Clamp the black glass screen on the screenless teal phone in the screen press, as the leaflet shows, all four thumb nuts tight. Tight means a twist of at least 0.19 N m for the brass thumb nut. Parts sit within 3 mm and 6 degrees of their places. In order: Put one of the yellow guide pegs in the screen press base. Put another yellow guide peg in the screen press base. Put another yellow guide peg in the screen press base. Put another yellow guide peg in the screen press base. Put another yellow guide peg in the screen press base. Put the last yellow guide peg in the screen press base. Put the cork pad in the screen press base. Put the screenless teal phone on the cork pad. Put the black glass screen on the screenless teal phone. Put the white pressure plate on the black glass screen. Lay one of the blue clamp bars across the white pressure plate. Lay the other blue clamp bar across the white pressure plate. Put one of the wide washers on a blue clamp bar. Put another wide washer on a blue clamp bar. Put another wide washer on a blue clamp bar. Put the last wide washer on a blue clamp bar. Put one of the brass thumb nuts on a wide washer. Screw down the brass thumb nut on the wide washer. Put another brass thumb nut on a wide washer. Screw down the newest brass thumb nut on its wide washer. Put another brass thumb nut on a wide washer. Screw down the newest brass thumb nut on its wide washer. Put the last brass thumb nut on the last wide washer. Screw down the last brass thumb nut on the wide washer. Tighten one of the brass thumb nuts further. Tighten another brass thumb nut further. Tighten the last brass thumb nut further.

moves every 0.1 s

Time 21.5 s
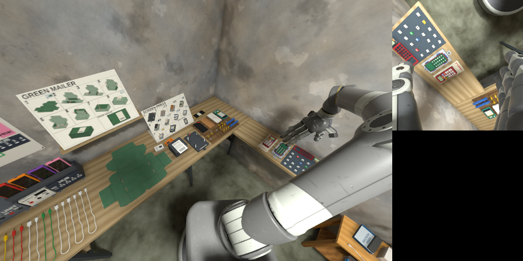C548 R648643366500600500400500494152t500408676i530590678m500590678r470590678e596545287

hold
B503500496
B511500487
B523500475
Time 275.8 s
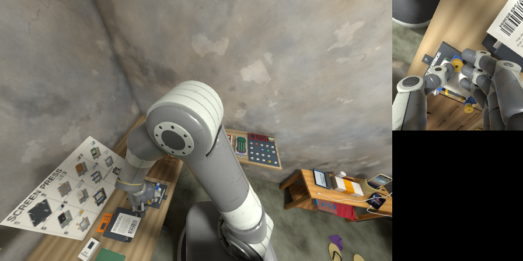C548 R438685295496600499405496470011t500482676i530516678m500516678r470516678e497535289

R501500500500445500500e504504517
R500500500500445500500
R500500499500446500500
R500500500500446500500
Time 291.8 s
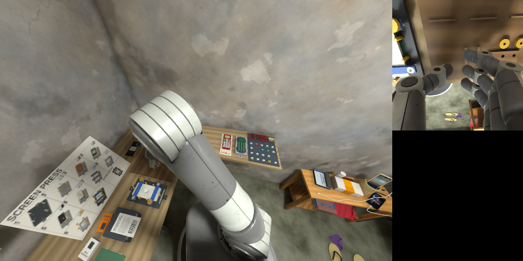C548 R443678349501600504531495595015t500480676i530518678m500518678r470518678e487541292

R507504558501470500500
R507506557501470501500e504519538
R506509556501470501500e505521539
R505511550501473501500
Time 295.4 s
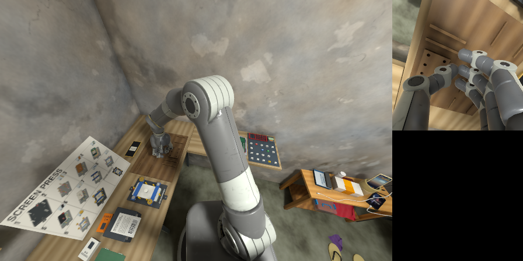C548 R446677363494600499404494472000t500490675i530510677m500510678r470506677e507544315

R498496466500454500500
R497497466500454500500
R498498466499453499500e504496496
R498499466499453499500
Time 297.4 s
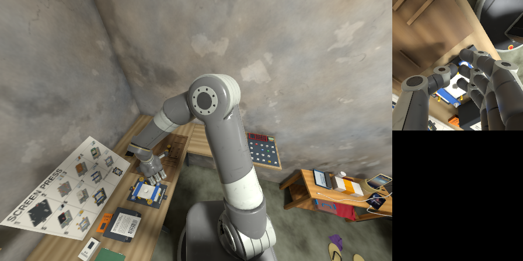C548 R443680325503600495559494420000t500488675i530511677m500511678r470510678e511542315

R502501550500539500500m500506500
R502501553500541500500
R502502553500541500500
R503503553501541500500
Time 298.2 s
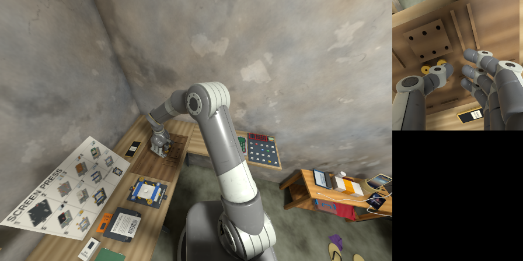C548 R445683371497600495443494418014t500480676i530518678m500518678r470518678e507554327

R501511526501520501500
R501511514501512500500
R500506505
R500502501
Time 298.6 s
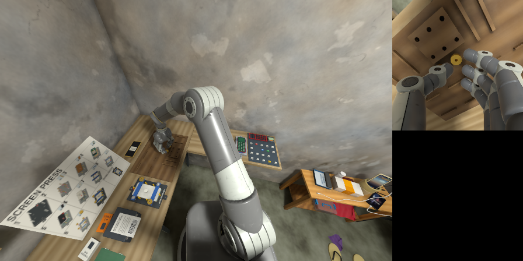C548 R445688381496600496423494437014t500480676i530518678m500518678r470518678e505559330

hold
hold
R500507499
R501515498
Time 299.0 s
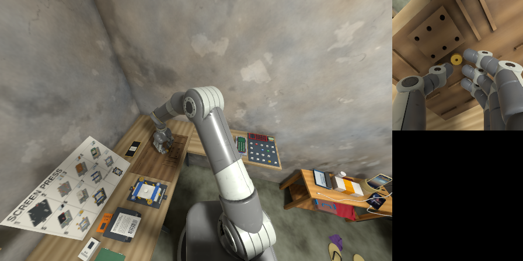C548 R445689382495600497423494436014t500480676i530518678m500518678r470518678e505559331

R501516499
R501513500t500505500i500495500m500496500r500495500
R501508499t500506500m500495500r500494500
R500503500i500494500m500495500
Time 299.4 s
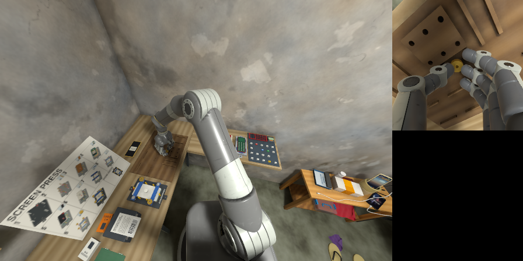C548 R445695381496600496423494436009t500483676i530515678m500515678r470515678e504562332

Rt500506500i500494500m500495500r500494500
Rt500506500i500494500m500495500r500494500
R500501500i500494500m500500499
Rt500502498i500499499m500498499r500499499
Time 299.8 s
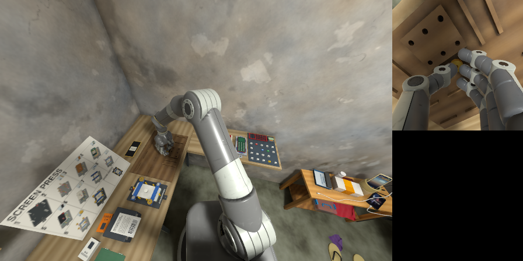C548 R445695381496600497423494436002t500488677i530509678m500513679r470508679e503562333

Rt500504497m500497498
Ri500501499r500501499
R500499500
R500495500
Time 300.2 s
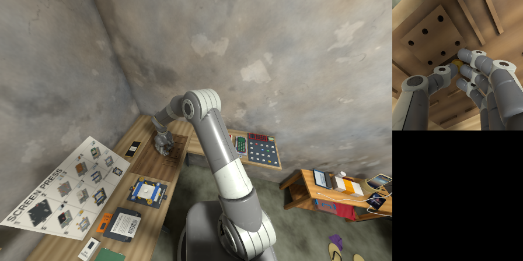C548 R445695381496600497423494436003t500488675i530509677m500514679r470509677e503562333

R500488499
R500477492500494500500
R500468483500487500500
R499467469500476500500
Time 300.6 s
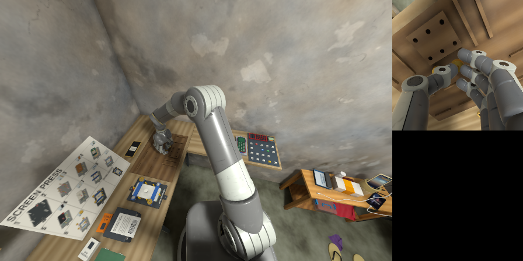C548 R445686377496600496430494429003t500489675i530509677m500514679r470509677e506556328

R498472456499466500500
R498480450499461500500
R498486448500459500500
R498491447500459499500
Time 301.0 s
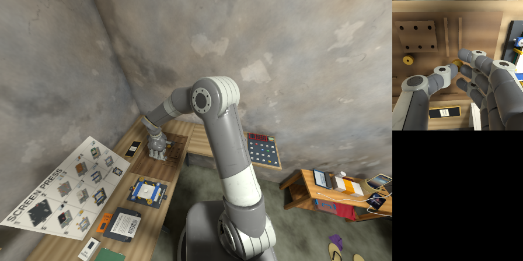C548 R444676356498600495480495402003t500489675i530509677m500515679r470509677e512545320

R498495446499459499500
R497499446499458500500
R497502448500459500500
R498505452500464499500
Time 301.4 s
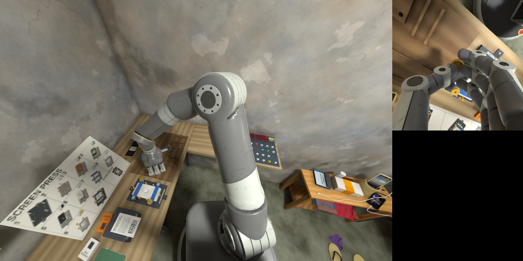C548 R444675333502600496543495410003t500489675i530509677m500515679r470509677e513540314

R498508460499470499500
R499511473499479500500
R500511485499488500500
R500506493499495500500
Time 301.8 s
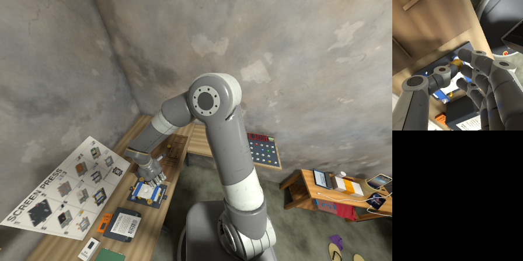C548 R443679320504600496570495429003t500489675i530509677m500515679r470509677e510541313

hold
hold
R500503501499501500500
R500506502498501500500
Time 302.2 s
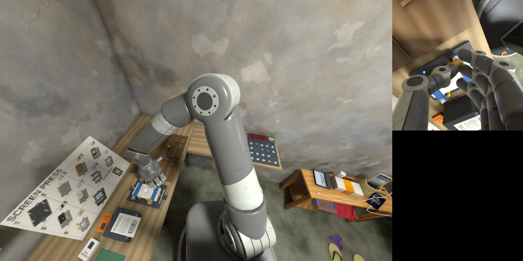C548 R443681319504600495571494430003t500489675i530509677m500515679r470509677e510542314

R500508502498500500500
R501507500
R500506499
R500506499
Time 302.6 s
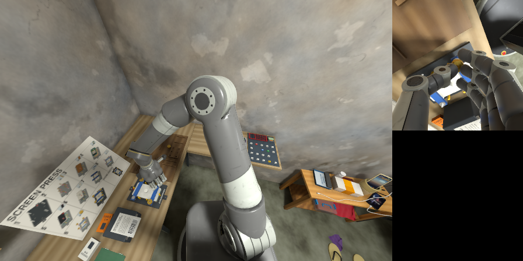C548 R443684320504600494571493430003t500489675i530509677m500515679r470509677e509544317

R500504500
hold
hold
R501500500500513500500t500505498i500499499m500494498r500499499e499497495
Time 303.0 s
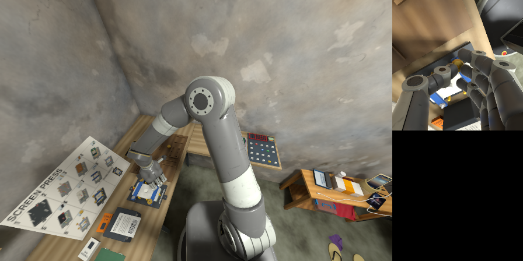C548 R443685320504600493569493428003t500489675i530508677m500515679r470509677e508544317

R501500501500527500500r500498499
R501500500500540500500t500506498
R502500500500552500500
R502500500500556500500
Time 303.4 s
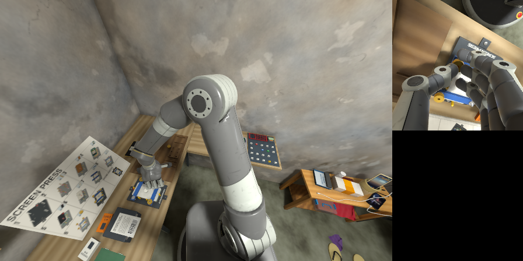C548 R444685320498600493509493401003t500489675i530507676m500515679r470507676e508541312

R502500499500555500500e494490480
R502500499500553500500
R501500499500552500500
R501500499499552500500
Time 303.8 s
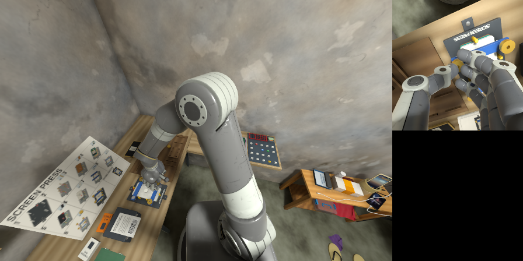C548 R444685320493600496440492420002t500489675i530507676m500515679r470507676e505537304

R501500499499552500500
R500500499500551500500
R500500498500550500500
R499500499500550500500
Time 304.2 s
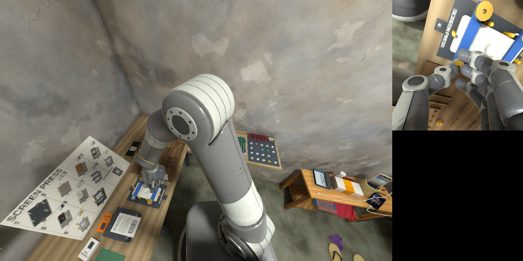C548 R444685319492600501401492487002t500490675i530507676m500515679r470507676e501535294

R499500499500550500500
R499500499500550500500e484499476
R499500500500550500500
R499500500500551500500
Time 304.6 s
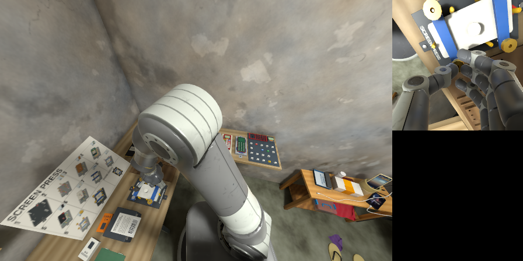C548 R444685319495600507427492568002t500489675i530507676m500515679r470507676e495534284

R499500500500553500500
R499500500500554500500
R499500501500555500500
R499500501500556500500
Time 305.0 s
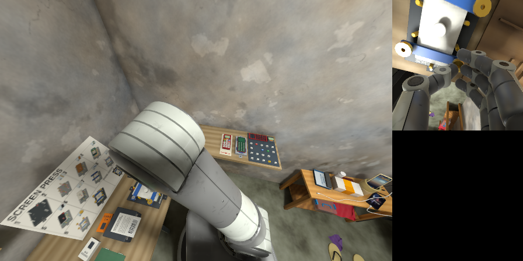C548 R444685319501600507491493599002t500489675i530507676m500515679r470507676e488536276

R499500501500557500500
R499500501500557500500
R500500501500557500500e482511482
R500500502500557500500
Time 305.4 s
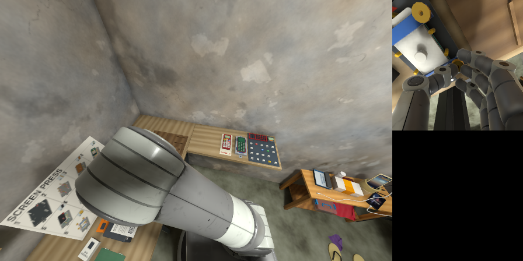C548 R443685319506600502579493561002t500489675i530507676m500515679r470507676e481540268

R500500501500549499500t500504498r500501501
R500500501500537500500t500499499i500504501m500497498r500505501
R501500501501515502500t500494500i500508501m500500499r500508501
R503499500501489504500t500493501i500508502m500501499r500508501
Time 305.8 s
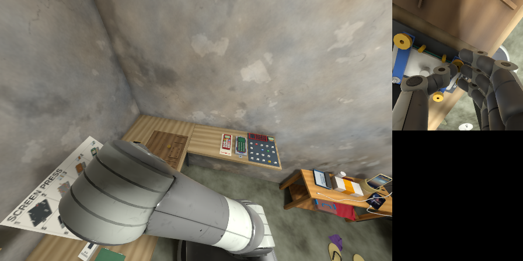C548 R443685319506600500597494522004t500488675i530511677m500515678r470511677e477543265

R503498500501467503500t500493501
R502499501500452502500t500496501
R500500500500445501500t500498500i500501500
R500500501500444500500
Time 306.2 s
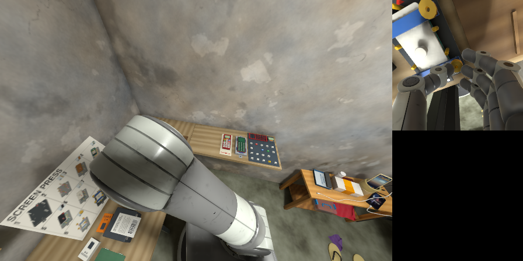C548 R444685319501600503554497584011t500482676i530516678m500516678r470516678e484538271

R500500500500444500500
R500500500500444500500
R500499500500444500500
R500499500500444500500
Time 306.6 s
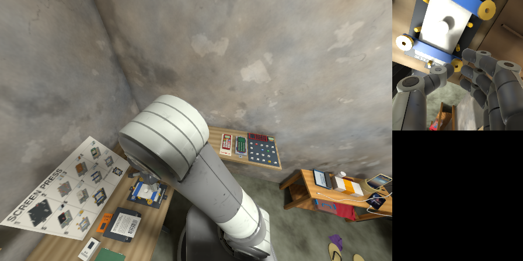C548 R443684320499600503470496595011t500482676i530516678m500516678r470516678e489536279

R500500500500444500500
R500500499500444500500
R500500500500445500500
R500500500500446500500
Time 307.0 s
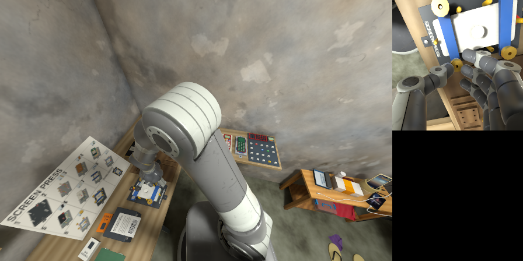C548 R443685320497600502408496539011t500482676i530516678m500516678r470516678e495535288

R500500500499446500500
R500500499499446500500e509502516
R500500500500447500500
R500500499500447500500
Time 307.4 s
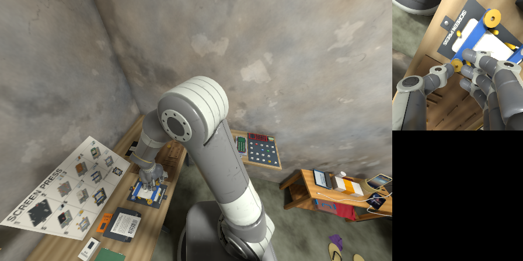C548 R443684319497600499410497458011t500482676i530516678m500516678r470516678e499536295

R501500500500446500500
R501500501500445500500
R500500500500445500500
R500500499500444500500
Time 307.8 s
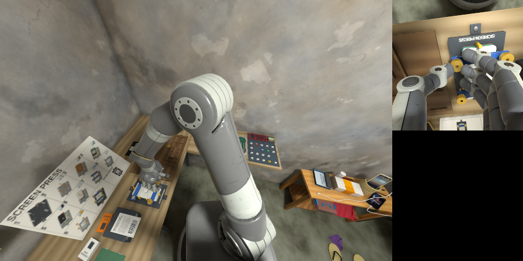C548 R443684319499600497473497404011t500482676i530516678m500516678r470516678e503538303

R501500499500444500500t500505500i500495500m500495500r500495500
R501500500500444500500e506505514
R500501500500449500500i500495500m500495500r500495500
R500501500500460500500t500505500i500495500m500495500r500495500
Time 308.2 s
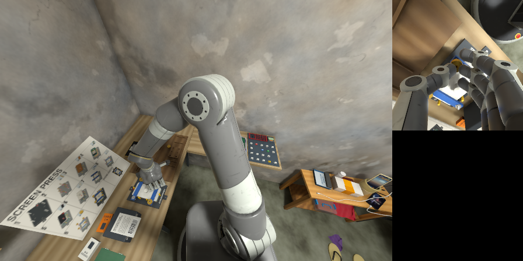C548 R444685319502600497551497414003t500486676i530511678m500512678r470511678e506540309

R500501501500478500500t500505500i500495500m500499500r500495500
R500500501500503500500t500502500m500500499
R500501500500526500500t500502499i500500499m500496498r500500499
R500501499500544500500t500504498i500499499m500494498r500500499
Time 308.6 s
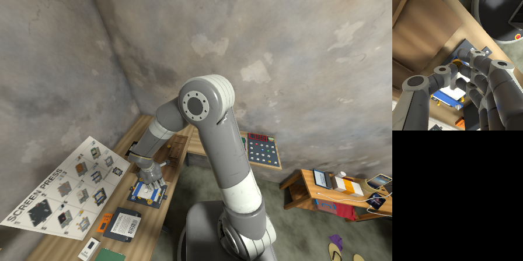C548 R444685319501600497537497407001t500488676i530508678m500513679r470508678e506540310

R500500500500554500500t500506497i500499499m500493498r500499499
R500500500500556500500i500498499
R500500500500556500500e491494482
R500500500500556500500
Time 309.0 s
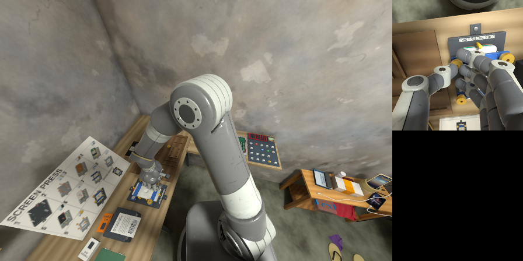C548 R443685319498600497453497412001t500488676i530506677m500513679r470507677e503538303

R500500500500556500500
R500500500500557500500
R500500500500556500500
R500500500500554500500
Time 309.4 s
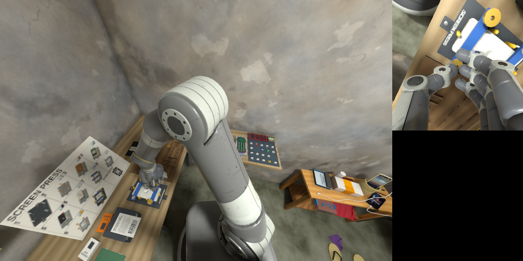C548 R443685319496600499402496479001t500488676i530506677m500513679r470507677e499536295

R500500500500554500500
R500500500500555500500e488499480
R500500501500556500500
R500500501500556500500
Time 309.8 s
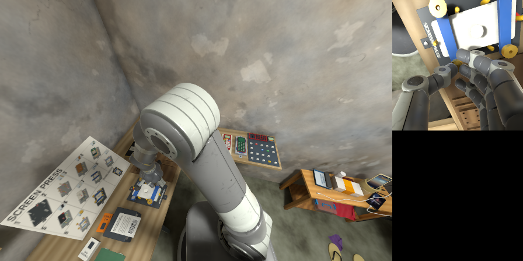C548 R443685320497600502421496561001t500488676i530506677m500512679r470507677e494535287

R500500501500556500500
R500500501500556500500
R500500500500556500500
R501500500500556500500
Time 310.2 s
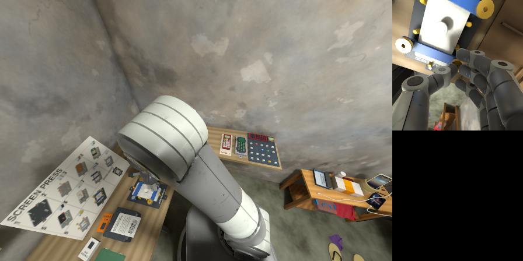C548 R444685320500600503495497600001t500488676i530506677m500512679r470507677e489536279

R501500500500556500500e485505480
R501500500500557500500
R501500500500556500500
R501500500500556500500
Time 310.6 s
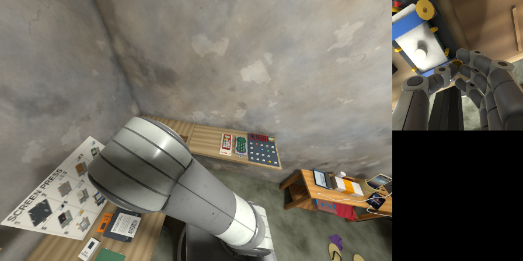C548 R444685319502600502574497567001t500488676i530506677m500512679r470507677e483539271

R501500500500553500500t500506497m500494498
R500500500500542500500t500502498i500503500m500497498r500503500
R500500500500528499500t500497500i500508501m500501499r500507501
R500500500500513500500t500494500i500510501m500504499r500509501
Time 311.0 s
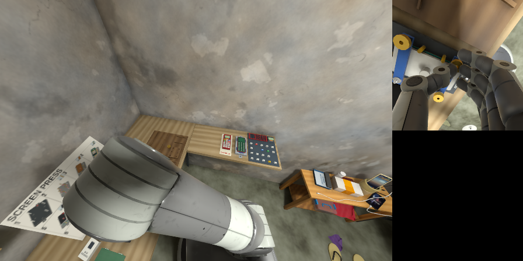C548 R444685319503600500598497520002t500487675i530508677m500512678r470509677e478542265

Rt500494501
R501500500500500500500i500504501
hold
R500500500500496500500t500499500
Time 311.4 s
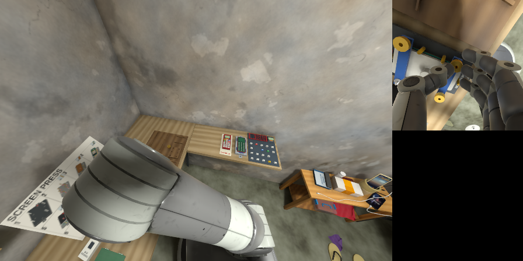C548 R444685319503600500598497517011t500482676i530516678m500516678r470516678e478542265

R500499500500485500500
R500498500500472500500
R500499500500458500500
R500500501501448500500
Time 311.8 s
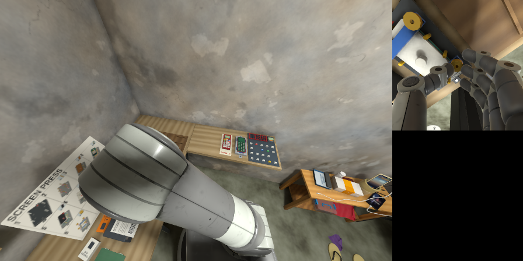C548 R444685319502600502577497564011t500482676i530516678m500516678r470516678e481540269

R500500501501444500500
R500499500500444500500
R500499500500444500500
R500500500500444500500
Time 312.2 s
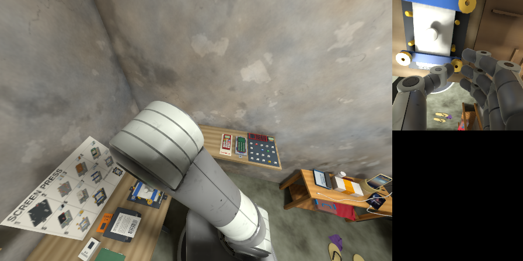C548 R444685320500600504511496599011t500482676i530516678m500516678r470516678e487537277

R500500500500444500500e512497516
R500499500500444500500
R500500500500444500500
R500500500499445500500
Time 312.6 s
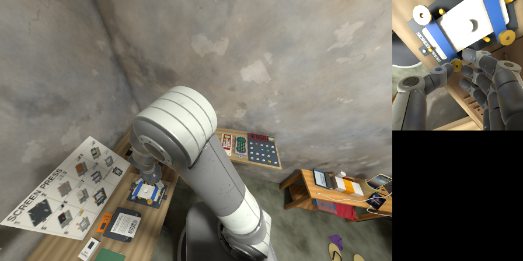C548 R443685320497600503423496564011t500482676i530516678m500516678r470516678e493535284

R500500500499446500500
R500500499500446500500
R501500499500447500500
R500500500500447500500
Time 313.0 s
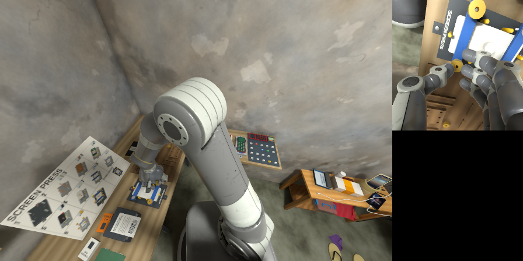C548 R443685319496600500401496486011t500482676i530516678m500516678r470516678e498536293

R500500500500445500500e508503515
R500500500500444500500
R500500499500444500500
R501500500500444500500
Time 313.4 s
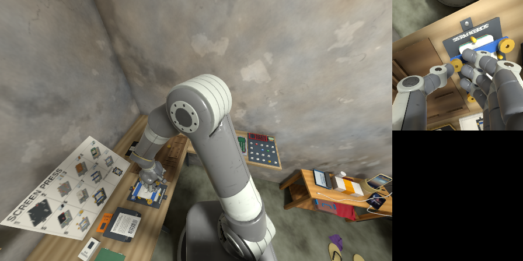C548 R443685319498600497447496415011t500482676i530516678m500516678r470516678e502537300

R501500500500444500500
R501500500500444500500t500504500i500495500m500496500r500496500
R500500500500444500500t500505500r500495500
R500501500500446500500t500505500i500494500m500495500r500495500e504505513
